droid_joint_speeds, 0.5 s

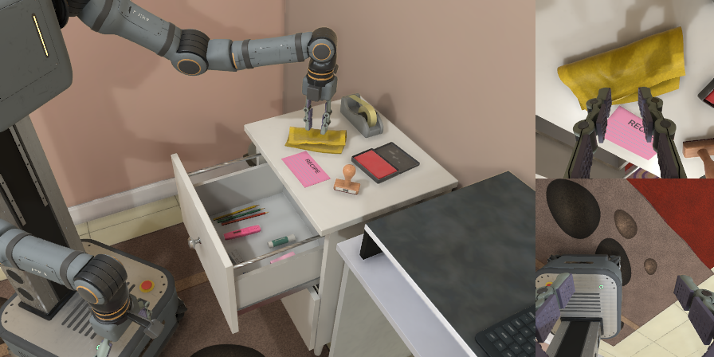R joints -1 0 97 0 -96 0, 423 -216 184, 0 0 -100, 0 -100 0, 106. L joints 39 30 60 23 -101 73, 566 461 333, 0 0 -100, 100 -4 0, 31. Torso joints 631. Camera 870 -521 1048, -31 68 -67, 91 41 0

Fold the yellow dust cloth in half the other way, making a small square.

[0.00, 0.00, 0.00, 0.00, 0.00, 0.00, 0.00, 0.02, -0.04, -0.02, -0.03, 0.01, -1.20, 0.70, 0.000]
